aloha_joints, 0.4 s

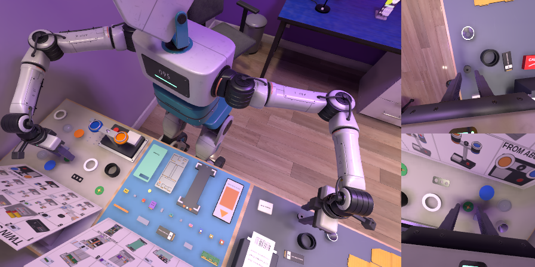R joints 98 40 -111 76 -80 77 16, 550 -276 27, 0 0 -100, 31 -95 0, 51. L joints 93 119 -94 97 -91 89 -102, 185 652 54, 0 -1 -100, 98 18 0, 40. Torso joints 302. Base. Camera 495 387 826, -41 -27 -87, -58 81 2
[1.616, 2.082, -1.632, 1.690, -1.586, 1.556, -1.784, 0.32, 1.705, 0.693, -1.929, 1.333, -1.400, 1.336, 0.286, 0.40, 0.302, 0.000, 0.000, 0.000]

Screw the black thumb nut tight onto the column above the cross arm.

[1.629, 2.085, -1.695, 1.667, -1.605, 1.500, -1.807, 0.32, 1.701, 0.692, -1.931, 1.331, -1.402, 1.331, 0.286, 0.40, 0.304, 0.000, 0.000, 0.000]
